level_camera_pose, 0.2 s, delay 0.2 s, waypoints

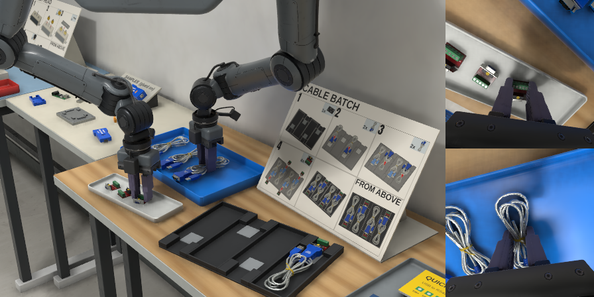R -64 777 1583, 0 100 0, 59 0 -81, 24. L -225 774 1420, 0 100 0, 91 0 -41, 25. Base. Camera 1645, -1 42 91, 100 3 0
R484694646500600500559500419024 L444694605500600500591500459025 B500500500

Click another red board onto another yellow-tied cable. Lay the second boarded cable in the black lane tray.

R484693645500600500559500419000 L444689605500600500591500459000
